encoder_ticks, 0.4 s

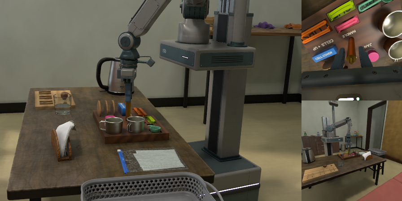R joints -59 62 -41 120 84 36 163, 436 162 127, -1 0 -100, 48 87 0, 32. Torso joints 440. Base. Camera 985 1555 512, -41 -88 -26, -91 41 4
1381,2758,1577,3416,2999,2462,3905,32,440,0,0,2048

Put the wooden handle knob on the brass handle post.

1361,2678,1517,3446,2890,2490,3918,32,440,0,0,2048
